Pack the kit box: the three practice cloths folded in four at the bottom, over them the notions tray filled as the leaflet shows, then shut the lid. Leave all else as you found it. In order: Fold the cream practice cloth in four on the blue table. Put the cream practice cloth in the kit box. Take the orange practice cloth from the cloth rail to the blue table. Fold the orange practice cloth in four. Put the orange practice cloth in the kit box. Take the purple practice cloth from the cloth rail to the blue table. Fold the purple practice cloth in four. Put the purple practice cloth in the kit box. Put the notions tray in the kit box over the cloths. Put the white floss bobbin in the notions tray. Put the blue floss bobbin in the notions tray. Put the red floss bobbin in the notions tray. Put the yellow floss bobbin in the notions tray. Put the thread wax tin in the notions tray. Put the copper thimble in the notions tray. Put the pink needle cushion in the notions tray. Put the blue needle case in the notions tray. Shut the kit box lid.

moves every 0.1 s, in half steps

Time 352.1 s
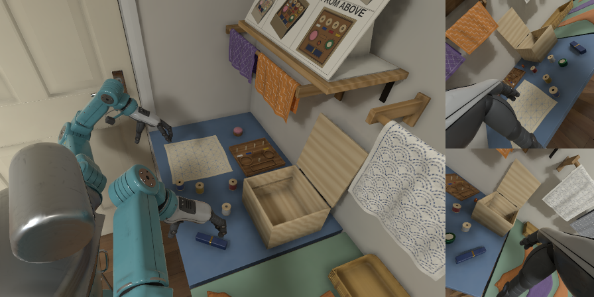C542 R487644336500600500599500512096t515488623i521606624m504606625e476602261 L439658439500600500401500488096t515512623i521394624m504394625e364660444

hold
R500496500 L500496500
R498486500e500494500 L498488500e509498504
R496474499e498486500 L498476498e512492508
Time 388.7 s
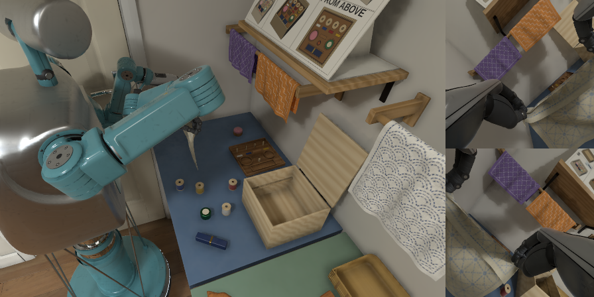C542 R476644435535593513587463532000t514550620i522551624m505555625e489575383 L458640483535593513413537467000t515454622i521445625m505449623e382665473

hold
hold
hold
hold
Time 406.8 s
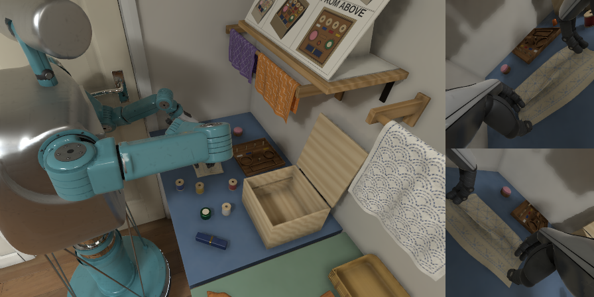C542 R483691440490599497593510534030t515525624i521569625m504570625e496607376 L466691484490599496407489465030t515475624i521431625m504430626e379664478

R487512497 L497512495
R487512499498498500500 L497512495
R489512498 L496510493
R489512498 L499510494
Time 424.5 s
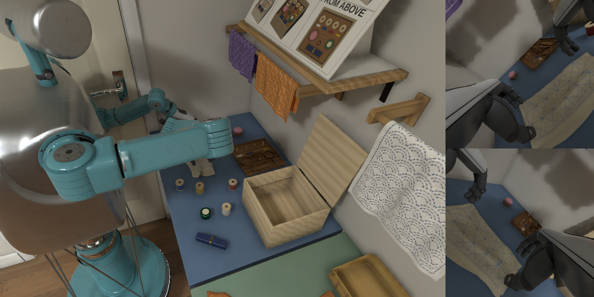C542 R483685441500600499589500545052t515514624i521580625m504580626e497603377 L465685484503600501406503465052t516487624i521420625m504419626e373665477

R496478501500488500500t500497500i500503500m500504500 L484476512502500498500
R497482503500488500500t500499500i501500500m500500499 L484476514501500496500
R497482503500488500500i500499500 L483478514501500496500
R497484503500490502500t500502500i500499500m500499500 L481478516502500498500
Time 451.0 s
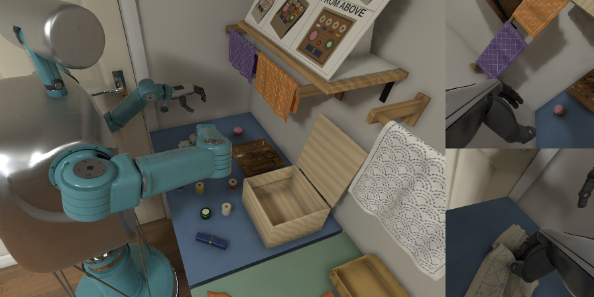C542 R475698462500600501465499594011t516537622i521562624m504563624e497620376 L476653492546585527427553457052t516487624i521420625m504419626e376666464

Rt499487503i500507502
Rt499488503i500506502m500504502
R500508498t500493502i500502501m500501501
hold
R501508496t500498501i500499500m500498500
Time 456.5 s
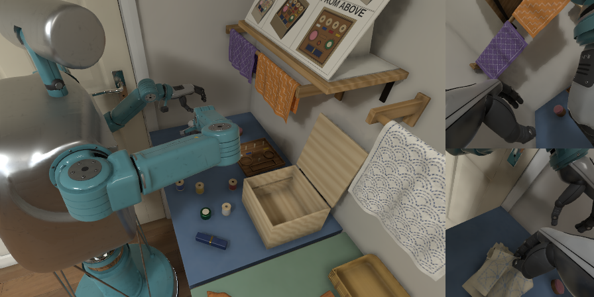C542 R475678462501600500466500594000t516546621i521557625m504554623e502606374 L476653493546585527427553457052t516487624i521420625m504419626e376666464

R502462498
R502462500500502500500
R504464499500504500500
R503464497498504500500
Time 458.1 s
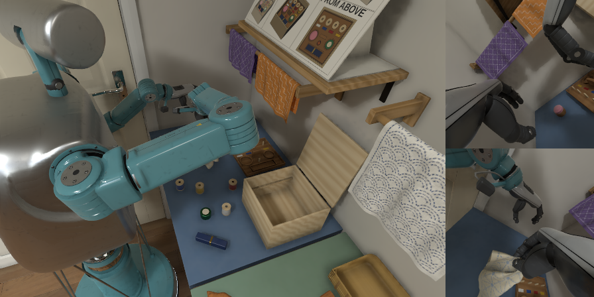C542 R484652451500600500503500600000t516546621i521557625m504554623e508584362 L476653493546585527427553457052t516487624i521420625m504419626e376666464

R514484481498512500500
R510490488498508500500e501482487
R505496493500504500500
hold
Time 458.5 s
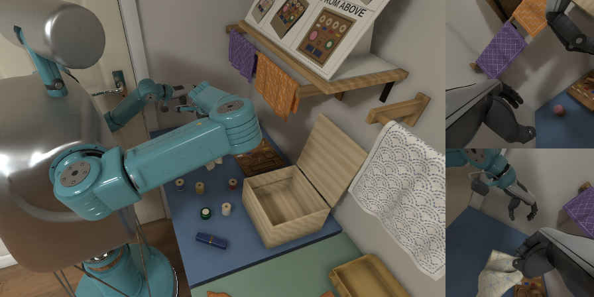C542 R486650448500600500508500600000t516546621i521557625m504554623e509581359 L476653493546585527427553457052t516487624i521420625m504419626e376666464

hold
hold
hold
hold
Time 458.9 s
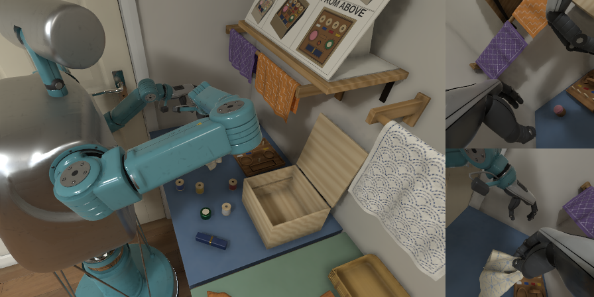C542 R486650448500600500508500600000t516546621i521557625m504554623e509581359 L476653493546585527427553457052t516487624i521420625m504419626e376666464

hold
hold
hold
hold
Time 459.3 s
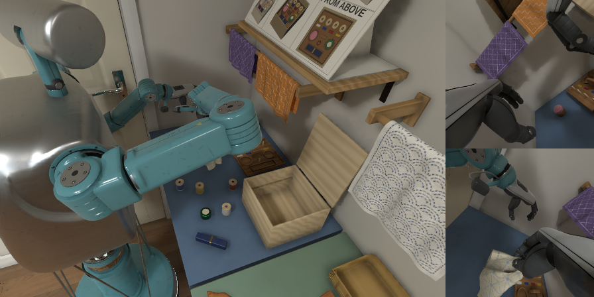C542 R486650448500600500508500600000t516546621i521557625m504554623e509581359 L476653493546585527427553457052t516487624i521420625m504419626e376666464

hold
hold
hold
hold
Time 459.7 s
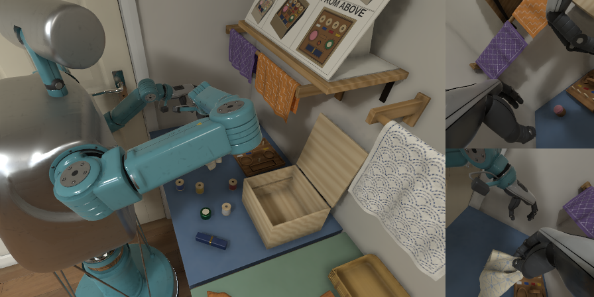C542 R486650448500600500508500600000t516546621i521557625m504554623e509581359 L476653493546585527427553457052t516487624i521420625m504419626e376666464

hold
hold
hold
hold
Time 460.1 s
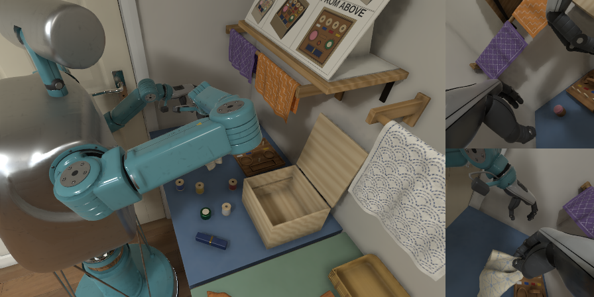C542 R486650448500600500508500600000t516546621i521557625m504554623e509581359 L476653493546585527427553457052t516487624i521420625m504419626e376666464

hold
hold
hold
hold
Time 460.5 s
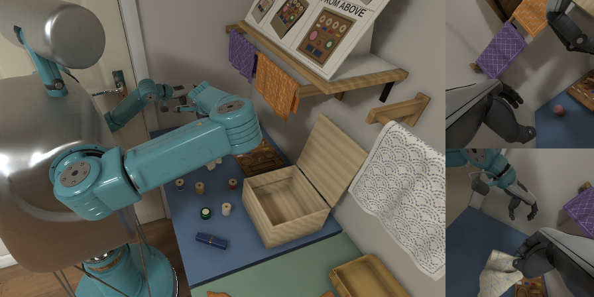C542 R486650448500600500508500600000t516546621i521557625m504554623e509581359 L476653493546585527427553457052t516487624i521420625m504419626e376666464

hold
hold
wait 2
R502500500500502500500
R504498491500506500500
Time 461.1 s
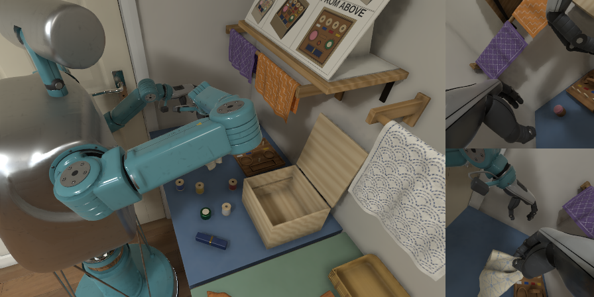C542 R486650448500600500509500600000t516546621i521557625m504554623e509581359 L476653493546585527427553457052t516487624i521420625m504419626e376666464

R506496480500510500500
R512494469500516500500
R514492460500522500500
R516492458500524500500
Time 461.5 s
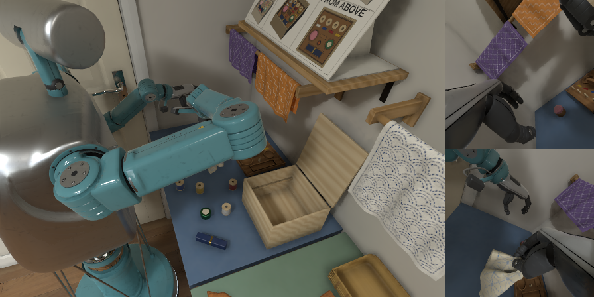C542 R489649441500600500521500598000t516546621i521557625m504554623e510580354 L476653493546585527427553457052t516487624i521420625m504419626e376666464

R514492458500524500500
R515494456500524498500
R515494456500524498500
R515494456498524500500e504490471
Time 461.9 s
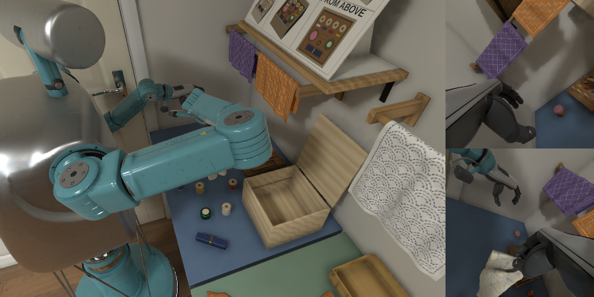C542 R492648432501600500538500592000t516546621i521557625m504554623e512579346 L476653493546585527427553457052t516487624i521420625m504419626e376666464

R515494456498522500500e504490469
R515496456500522500500e504490469
R515498456500524500500
R515498454500524500500
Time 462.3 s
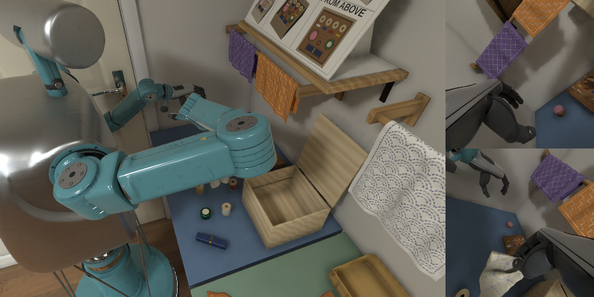C542 R495647423500600500553500585000t516546621i521557625m504554623e513577339 L476653493546585527427553457052t516487624i521420625m504419626e376666464

R515498454498524500500
R517498453500522500500
R516500452500522500500
R516500450498522500500e499494465
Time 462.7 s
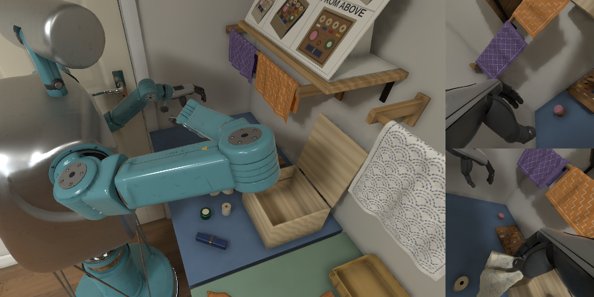C542 R498647412500600500567500575000t516546621i521557625m504554623e514577332 L476653493546585527427553457052t516487624i521420625m504419626e376666464

R514500452498520500500
R514500452500518500500
R514502450500518498500
R514502450498518500500
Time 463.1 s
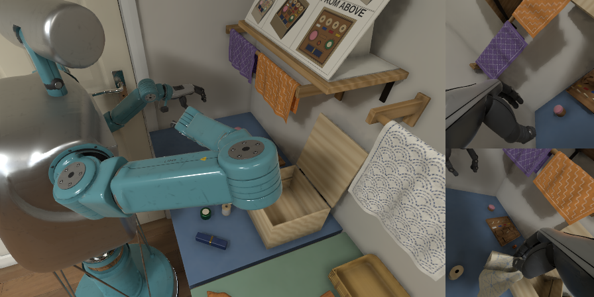C542 R501647402500600500576500565000t516546621i521557625m504554623e513577323 L476653492546585527427553457052t516487624i521420625m504419626e376666464

R514502452498518500500
R514502452500518500500
R514502450500518500500e491500459
R516502450500520500500
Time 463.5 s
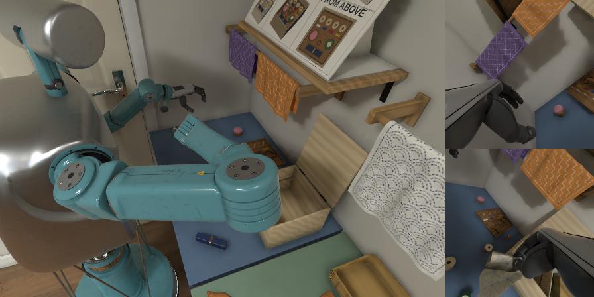C542 R504647392500600500584500554000t516546621i521557625m504554623e512578314 L476653492546585527427553457052t516487624i521420625m504419626e376666464

R518502451498520500500
R521502453498520500500
R523504454498520500500
R530506459498516500500
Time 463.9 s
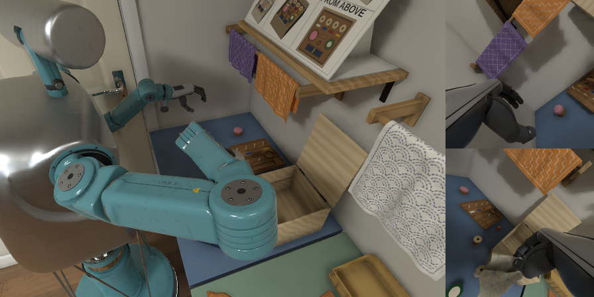C542 R509648382500600500591501541000t516546621i521557625m504554623e510581305 L476653493546585527427553457052t516487624i521420625m504419626e376666464

R535506464498512502500
R540506469497508505500
R544508474497508505500
R537506482499506504500
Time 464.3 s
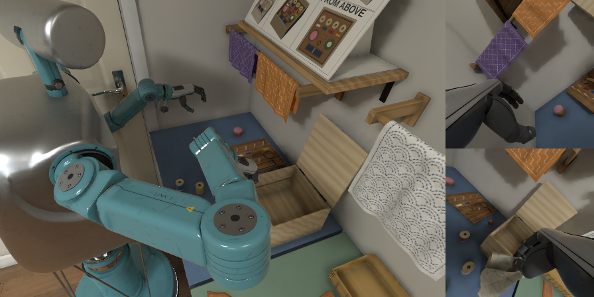C542 R517649375496600498593504536000t516546621i521557625m504554623e507584297 L476653493546585527427553457052t516487624i521420625m504419626e376666464

R524504487498504502500e493498485
R511502494
hold
hold
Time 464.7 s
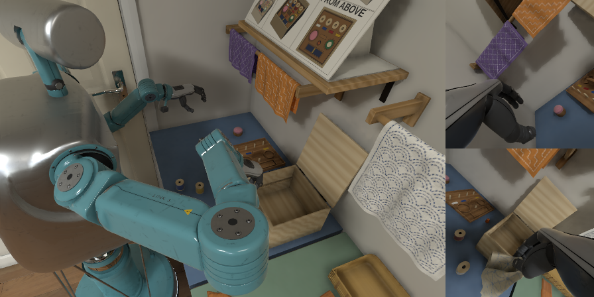C542 R519650374496600498594505535000t516546621i521557625m504554623e506584295 L476653493546585527427553457052t516487624i521420625m504419626e376666464

hold
hold
hold
hold
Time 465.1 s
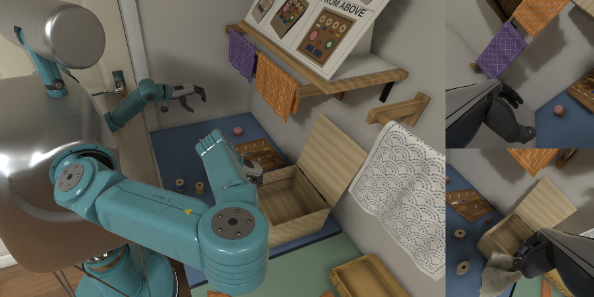C542 R519650374496600498594505535000t516546621i521557625m504554623e506584295 L476653493546585527427553457052t516487624i521420625m504419626e376666464

hold
hold
hold
R502500500
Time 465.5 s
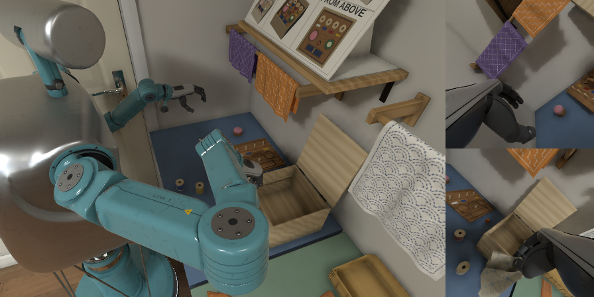C542 R519650374496600498594505535000t516546621i521557625m504554623e506584295 L476653493546585527427553457052t516487624i521420625m504419626e376666464

hold
hold
hold
hold
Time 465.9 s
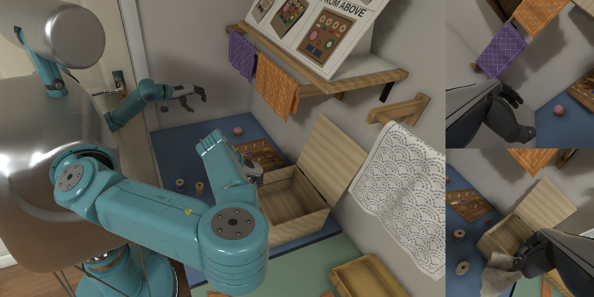C542 R519650374496600498594505535000t516546621i521557625m504554623e506584295 L476653493546585527427553457052t516487624i521420625m504419626e376666464

hold
hold
hold
hold
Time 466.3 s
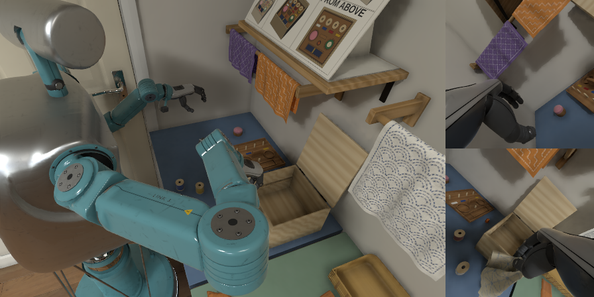C542 R519650374496600498594505535000t516546621i521557625m504554623e506584295 L476653493546585527427553457052t516487624i521420625m504419626e376666464

hold
hold
hold
hold
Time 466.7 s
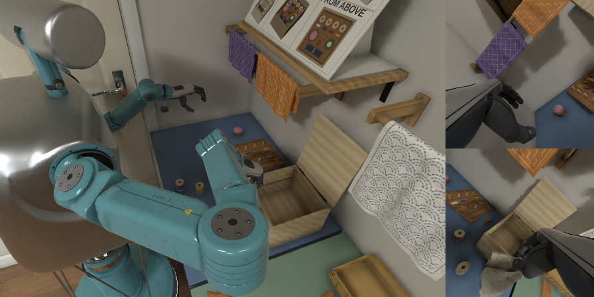C542 R519650374496600498594505535000t516546621i521557625m504554623e506584295 L476653493546585527427553457052t516487624i521420625m504419626e376666464

hold
hold
hold
hold
hold
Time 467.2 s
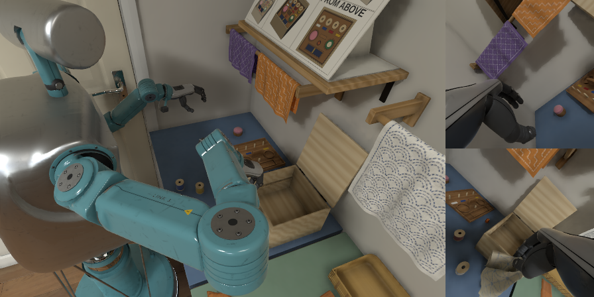C542 R519650374496600498594505535000t516546621i521557625m504554623e506584295 L476653493546585527427553457052t516487624i521420625m504419626e376666464

hold
hold
hold
hold
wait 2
